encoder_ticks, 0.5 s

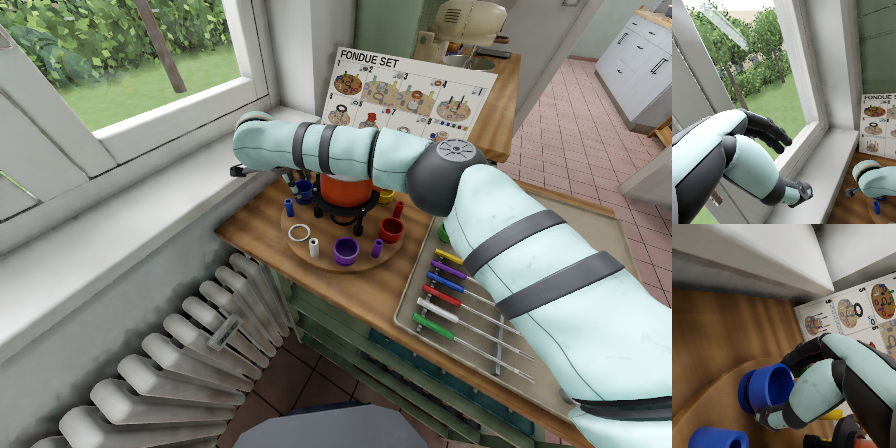R joints 109 16 -83 58 95 -109 111, 638 20 54, -6 -24 -97, 97 -25 0, 45, tips 13 10 105, 17 67 105, 3 68 105. L joints 134 90 -46 109 141 -124 127, 396 226 486, 36 -42 -83, -92 -33 -23, 45, tips 12 -10 104, 20 -67 105, 6 -68 105. Torso joints 165. Base. Head -6 36. Camera 199 -8 424, 64 -9 -76, -11 -99 3
3283,2229,1102,2708,3124,812,3310,45,13,10,105,17,67,105,3,68,105,3572,3069,1528,3293,3653,636,3489,45,12,-10,104,20,-67,105,6,-68,105,165,0,0,2048,1976,2461

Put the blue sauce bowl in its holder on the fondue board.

3277,2228,1100,2710,3120,816,3319,30,13,24,104,16,57,104,4,63,104,3572,3069,1528,3293,3653,635,3489,45,12,-10,104,20,-67,105,6,-68,105,165,0,0,2048,1976,2462
